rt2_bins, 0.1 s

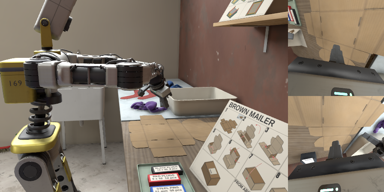R 553 1 174, 42 32 -85, -34 92 18, 0. L 583 173 128, -4 -53 -85, 24 82 -52, 0. Base. Camera 227 -1051 484, 20 95 -23, 98 -20 0

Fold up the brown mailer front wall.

0 114 123 117 127 153 105 254 128 127 127 128 128 128 255 128 128 128
